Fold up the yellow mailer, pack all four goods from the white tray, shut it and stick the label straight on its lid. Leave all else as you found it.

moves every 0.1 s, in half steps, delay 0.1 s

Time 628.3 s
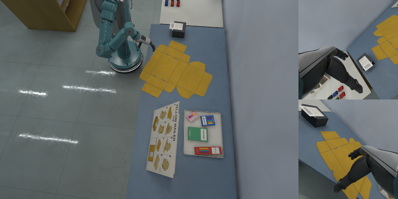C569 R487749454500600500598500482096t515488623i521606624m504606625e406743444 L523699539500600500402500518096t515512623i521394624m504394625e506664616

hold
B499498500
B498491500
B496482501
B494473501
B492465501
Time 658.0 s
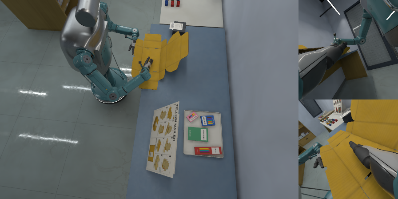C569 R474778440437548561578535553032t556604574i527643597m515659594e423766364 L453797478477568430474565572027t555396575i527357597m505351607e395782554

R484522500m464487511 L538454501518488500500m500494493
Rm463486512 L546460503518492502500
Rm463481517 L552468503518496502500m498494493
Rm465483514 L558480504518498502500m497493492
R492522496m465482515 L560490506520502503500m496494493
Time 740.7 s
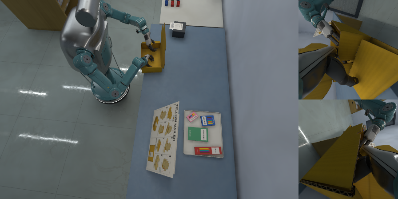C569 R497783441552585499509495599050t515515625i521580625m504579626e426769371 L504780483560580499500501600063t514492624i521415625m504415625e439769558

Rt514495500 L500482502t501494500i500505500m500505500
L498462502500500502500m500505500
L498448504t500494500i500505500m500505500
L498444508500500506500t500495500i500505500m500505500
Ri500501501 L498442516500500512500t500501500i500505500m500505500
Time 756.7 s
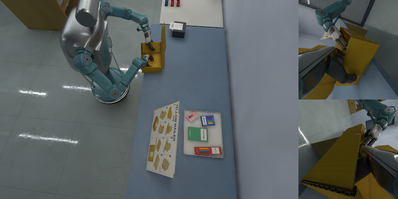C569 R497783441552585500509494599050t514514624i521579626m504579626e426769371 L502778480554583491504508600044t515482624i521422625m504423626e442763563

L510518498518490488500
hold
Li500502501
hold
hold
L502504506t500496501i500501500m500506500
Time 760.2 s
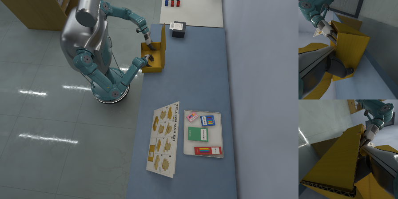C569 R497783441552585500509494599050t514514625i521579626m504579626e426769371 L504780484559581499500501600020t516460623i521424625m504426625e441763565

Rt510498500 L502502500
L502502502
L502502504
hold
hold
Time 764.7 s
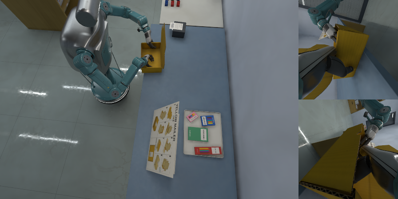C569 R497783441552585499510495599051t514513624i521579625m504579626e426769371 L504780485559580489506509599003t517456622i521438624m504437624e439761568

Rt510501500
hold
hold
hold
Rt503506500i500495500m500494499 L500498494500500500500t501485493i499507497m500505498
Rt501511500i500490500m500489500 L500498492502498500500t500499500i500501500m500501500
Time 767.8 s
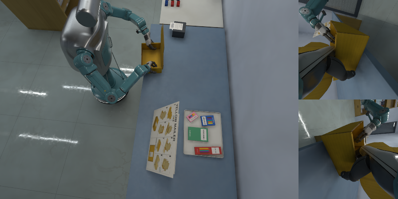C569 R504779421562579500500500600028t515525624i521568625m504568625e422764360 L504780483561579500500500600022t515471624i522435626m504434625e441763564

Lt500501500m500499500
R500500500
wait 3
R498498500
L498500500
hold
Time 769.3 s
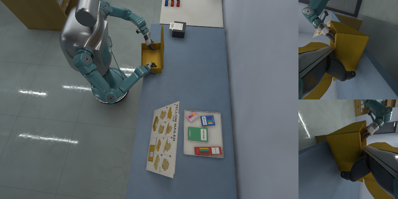C569 R504780421562579500501500600028t515525624i521568625m504568625e420762361 L504780483562579500500500600024t515472624i521434625m504433625e439761564

Re484474508 Le482474496
Re484470510 Le480470497
Re484466512 Le480468495
Re484466512 Le480466495
R500500500e486466512 L500500500e480466495
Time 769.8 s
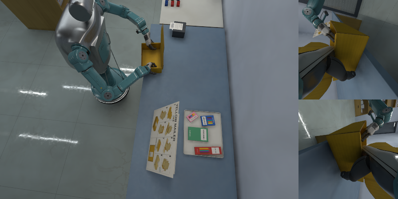C569 R504780421562579500501500600028t515525624i521568625m504568625e416754364 L504780483561579500500500600024t515472624i521434625m504433625e434753563

Re486466514 Le482468492
Re488466512 Le484468492
R498500500e490470512 Le486472494
Re492476510 Le488476496
R500498500e494480508 L500498500e492480496
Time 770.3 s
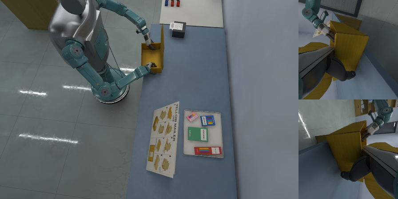C569 R504780421562579500500500600028t515525624i521568625m504568625e413747366 L504780483561579500500500600024t515472624i521434625m504433625e431746561

Re496484506 Le494486498
R500498500
hold
hold
hold
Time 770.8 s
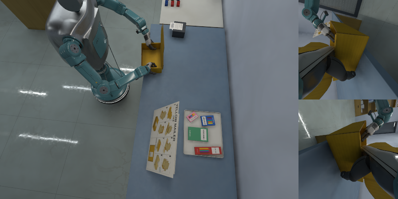C569 R504780421562579500501500600028t515525624i521568625m504568625e413744368 L504780483561579500500500600024t515472624i521434625m504433625e430744560

Rt500502500i500498500m500499500 Lt500498500i500502500m500503500
R498500500t500505500i500495500m500496500 L498500500t500495500i500505500m500505500
Lm500505500
Ri500495500m500496500 Lt500496500i500506500m500506500
Rt500503500i500495500m500496500 Lt500496500i500506500m500506500
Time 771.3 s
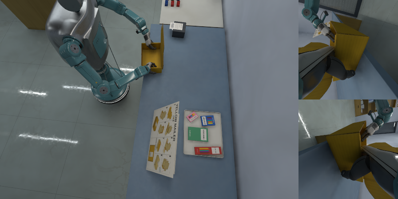C569 R504780421562579500501500600020t515529624i521564625m504565625e412744368 L504780483561579500500500600015t515468624i521438626m504438626e430744560

R500496498t500503500i500495500m500496500 L500496500t500496500i500506500m500506500
R504478494t500503500i500495500m500496500 L504478494t500496500i500506500m500506500
R510462486t500503500i500499499m500496500 L512462486t500499500i500502499m500501499
R523470467t500503500i499500499m500496500 L525470467t500494498i500505498m500503498
R535488449t500503500m500498500 L539488451500502500500t501488495i500508496m500504497
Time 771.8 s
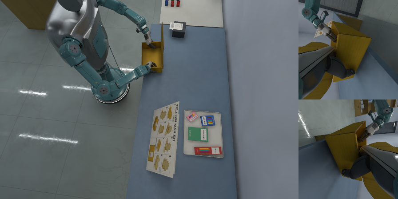C569 R505775419562579500500500600011t515533624i522560625m504559625e413742366 L505775481562579500500500600007t515465625i521444626m504443626e432743559

R542498439500502500500t500503500m500501500 L544498441t501485494i499511496m500506497
R542498439t500504500i500501500 L546498439500502500500t501486495i499510496
R540498439500502500500 L546498439i499510496
R540500439500502500500t500502500 L546498439500502498500
R542500439500504500500t500504498i500497499m500497499 L544500439
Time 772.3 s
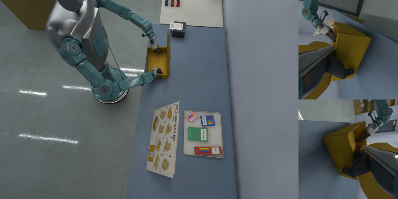C569 R517775402561579499502500600009t516537624i521561625m504561626e420736365 L519775463561579499502499600004t515464624i521445625m504444625e444742540

R540500441t501510496i500493498m500495498 L544498439498502500500
R537500445t501514495i500490497m500494498 L541498443
R533498453 L535498451500502498500
R521498471 L521498469
hold
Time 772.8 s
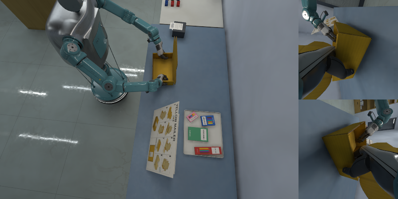C569 R526775389561579499503499600005t516539624i521559625m504558625e428729368 L529775450562579498504500600004t515464624i521445625m504444625e452737525

R500500500498502500500i499493498
L498500500
hold
hold
B503500500
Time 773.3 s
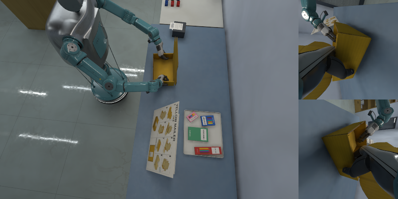C569 R526775389561579498504500600005t516539624i521559625m504558625e428729368 L528775450562579498504500600004t515464624i521445625m504444625e452737525

B511501500
B523501500
B536502500
B546503500
B554504501
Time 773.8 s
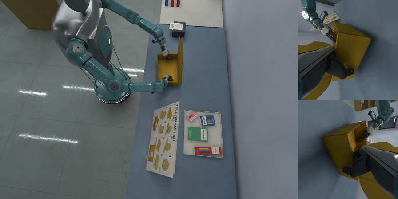C569 R540775387562579498504500600005t516539624i521559625m504558625e443730367 L543775449562578498504500600004t515464624i521445625m504444625e466737524

B559504501
B562503500
B562503500
B560504501
B556504501
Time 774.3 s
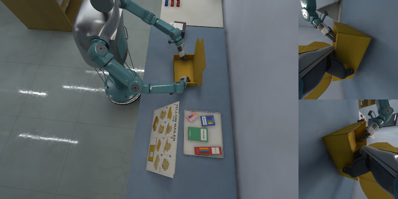C569 R575775385561579498504500600005t516539624i521559625m504558625e477729364 L577775446562579498503500600004t515464624i521445625m504444625e500737521

B549503500
B539502500
B529501500
B517501500
hold
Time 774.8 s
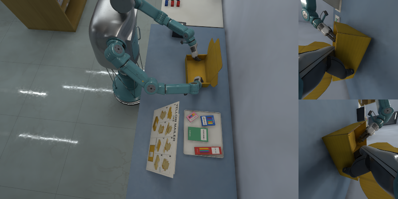C569 R595775383561579498504500600005t516539624i521559625m504558625e497729362 L597775445562579498503500600004t515464624i521445625m504444625e520737520

hold
hold
hold
Lt503485495
hold
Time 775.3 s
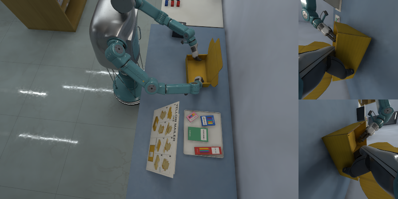C569 R594775383561579498504500600005t516539624i521559625m504558625e496729362 L596775445562579498503500600004t515464624i521445625m504444625e519737520

hold
hold
R504516498 L502516498
R506530498 L504528496
R504530498 L504530498
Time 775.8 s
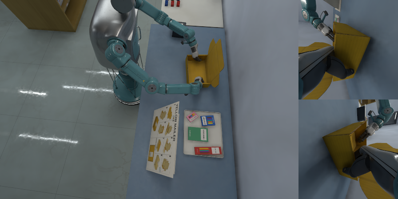C569 R595776383562579498504500600005t515539624i521559625m504559625e497729363 L597777445562579498503500600004t515464624i521445625m504444625e519737519

R502532498 L504522498
R500526496 L502512496
hold
L500502498
hold
Rt505512496i500493497m500495498 L502502498500500502500
hold
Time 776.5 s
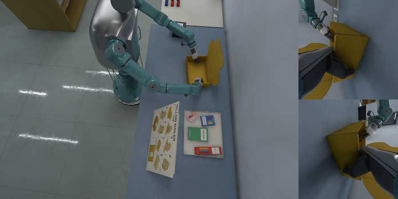C569 R595779383562578498504500600005t513539623i521559625m504559625e498730365 L597780445562578498503500600004t516464624i520445625m504444625e519738518

hold
R502502498500500500500
hold
L500502498
hold
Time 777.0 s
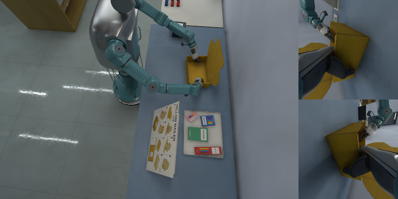C569 R595779383562578498503500600005t514539624i521558624m504559625e498730365 L597780444562579498503500600004t515464624i520445625m504444625e519738518

hold
R500500500
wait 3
R498508498t503510496i499494498m500496498 Lt501488496i500507498m501504499
R496512498500500502500t501504499i500498500m500498500 L500500500t500495498i500503499m500501499
Rt500499500i500501500m500501500 L500498500t500501500i500499500m500499500
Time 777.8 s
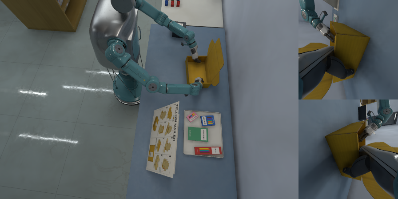C569 R595779383563578498503500600005t514539623i521559624m504559625e498730365 L597780444561579498503500600005t515464624i521445625m504444625e519738518

R498504498t501499500 L500492500t500501500
R500476498t501498500i500502500m500502500 L500468500t500502500i500498500m500498500
R496446498t501498500i500502500m500502500 L498440500t500502500i500498500m500498500
R480428500t500494500i500505500m500505500 L480424506t500505500i500494500m500494500
R458426501t500487500i500512500m500510499 L460420515t500510500i500488500m500489500
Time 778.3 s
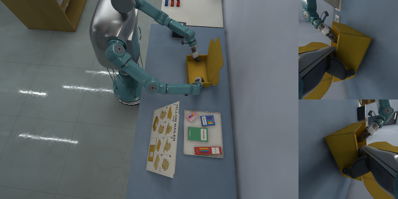C569 R595774383562579498503500600010t515536624i521561625m504561625e497729363 L597774444561579498503500600010t515467624i521442625m504442625e520737519

R434432502t500483501i500517501m500514500 L443424527498496504500t500515500i500484500m500484500
R416442502502502502500t501481500i500519500m500517500 L437434541498490508500t500517500i500482500m500483500
R404458502506504504500t501485500i500513500m500513500 L448454567494480516500t500515500i500484500m500484500
R396470500508506504500i500505500 L464472589493470524500
R392480499510506504500t500496500 L476486603491466530500
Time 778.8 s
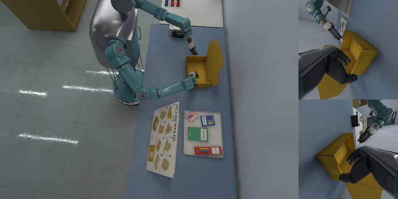C569 R577758383561579498506499600052t515515624i521583625m504581625e481731348 L583756454557582501496502600051t515486624i521420625m504421625e517737532

R388486499510508506500e399486444 L484490606491462532500
R388488497512510506500 L489490608491462532500
R388490495512510506500 L487492610491462532500
R388492489512510508500 L487492610491462532500
R394494483512510508500e393408451 L488492602491464532500
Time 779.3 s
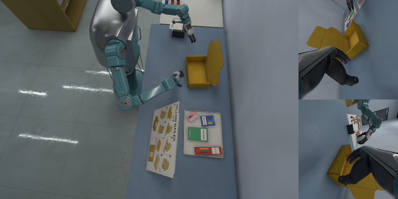C569 R547754382558582500514491599058t515510624i521583625m504583625e454727333 L577753482531595507463505593060t515491624i521416625m504416625e511736549

R417496478512508506500 L492494576495472524500
R441498475510506504500e438430481 L495498548498482514500
R455500473508506504500e442486503 L497500532498488510500
R455502471506506504500e436532521 L497498528498490508500
R443504455508508506500e419556540 L498498520498492506500
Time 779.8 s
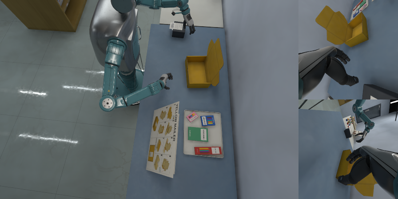C569 R526753376554584504522482596058t515510624i521583625m504583625e428712328 L574752501510599506441501581060t515491624i521416625m504416625e506733559

R428506434510512508500
R418510420512514508500 L500500502
R418510418514514510500
R420510420514514510500
R422510422514514508500
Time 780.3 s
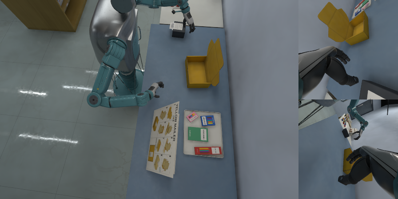C569 R506754358549587508534473590058t515510624i521583625m504583625e406724343 L574752503508599506439500580060t515491624i521416625m504416625e506733559

R432510434512512508500e461502531
R449508449508508506500e474494517
R471504469504504504500
R490502488
hold
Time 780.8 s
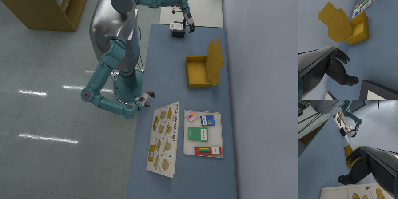C569 R493755345546588511542468585058t515510624i521583625m504583625e400724347 L574752503508599506439500580060t515491624i521416625m504416625e506733559

R500502500
hold
B500499499
B502493497
B505485494
L500500496 B508476491
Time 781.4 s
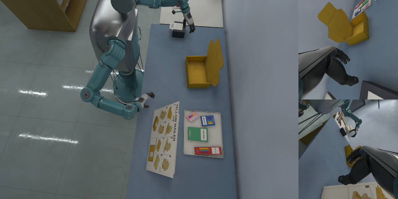C569 R492755343546588510543468585058t515510624i521583625m504583625e399724345 L574752500508599506440500580060t515491624i521416625m504416625e507733556

B510467487
B511459483
B513453481
B515447479
B517442477
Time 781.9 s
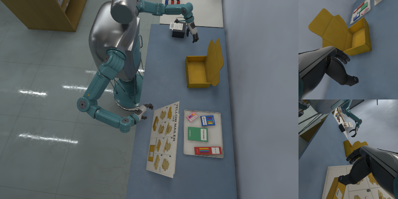C569 R487756318546588508547468582058t515510624i521583625m504583625e395724323 L579752469509599505445500583060t515491624i521416625m504416625e516733526

B518439475
B518436474
B518435473
B518435473
B518436474
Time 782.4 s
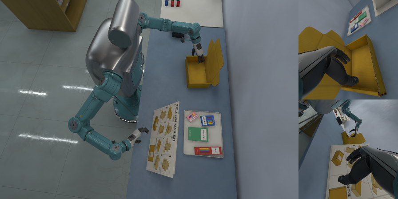C569 R477756277547588503555468577058t515510624i521583625m504583625e385724291 L583752419509599505453500588060t515491624i521416625m504416625e526733481

B517438476
B516442477
B515447478
B514453481
B512460484
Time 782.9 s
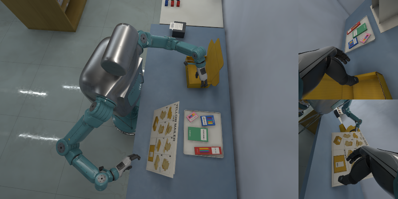C569 R465756243547588499562468572058t515510624i521583625m504583625e376724268 L582752376510599504461500592060t515491624i521416625m504416625e530733448

B509468487
B507476490
B505484493
hold
hold
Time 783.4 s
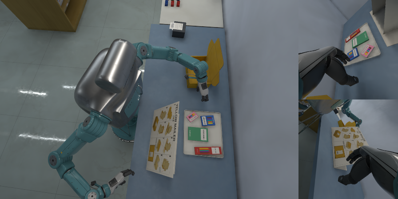C569 R457756225547588497565468569058t515510624i521583625m504583625e369724254 L581752352510599504465500594060t515491624i521416625m504416625e532733426

hold
hold
hold
R500500500
hold
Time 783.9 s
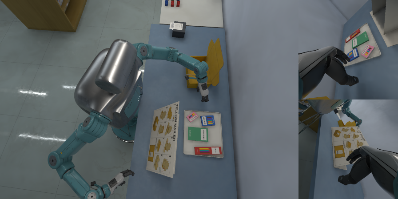C569 R457756225547588497565468569058t515510624i521583625m504583625e369724254 L581752352510599503465500594060t515491624i521416625m504416625e532733426

hold
hold
E506498
E527490
E557479
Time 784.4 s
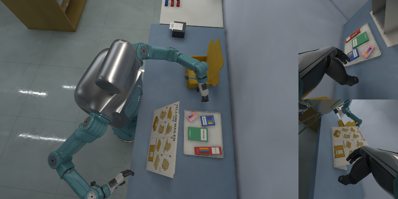C569 R457756225547588497565468569058t515510624i521583625m504583625e369724254 L581752352510599503465500594060t515491624i521416625m504416625e532733426

E582470
E591467
E577473
hold
hold
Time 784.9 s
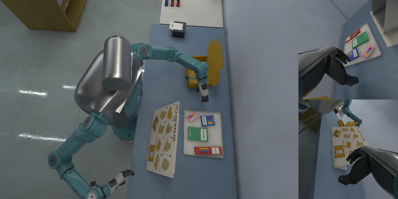C569 R457756225547588497565468569058t515510624i521583625m504583625e369724254 L581752352510599503465500594060t515491624i521416625m504416625e532733426

hold
hold
hold
hold
hold
L512504473500506500500t500503500i500497500m500497500
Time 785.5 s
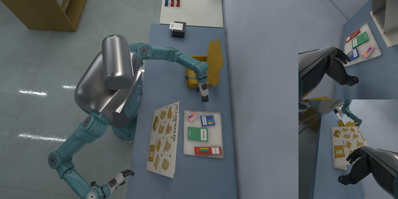C569 R457756225547588497565468569058t515510624i521583625m504583625e369724254 L581752352510599503465500594060t515491624i521416625m504416625e532733426

L524510445500514500500t500509500i500491500m500491500
L535514416498520500500t500511500i500489500m500489500
L541516401498524500500
L544516395498526498500
L544520395498524498500
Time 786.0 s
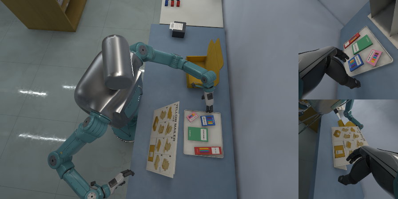C569 R457756225547588497565468569058t515510624i521583625m504583625e369724254 L590755330510600501483501599082t515502624i521404625m504405625e540731405

L540534407498522498500
L531548424498518498500
L519560456498510498500
L506560485
L502540500
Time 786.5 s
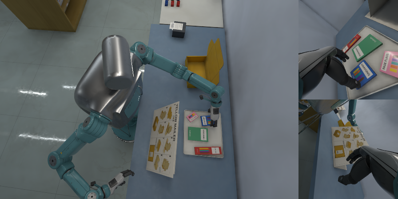C569 R457756225547588497565468569058t515510624i521583625m504583625e369724254 L596768314510599499496502600083t515503624i521404625m504404625e541727387

hold
hold
hold
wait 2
L498526502
L498550502
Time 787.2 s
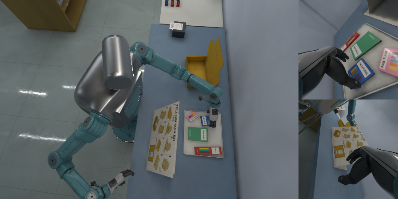C569 R457756225547588497565468569058t515510624i521583625m504583625e369724254 L596771315511599498496502600083t515503624i521404625m504404625e541728387

L498556502
L500544500
L498536500
L498528500
L500516502
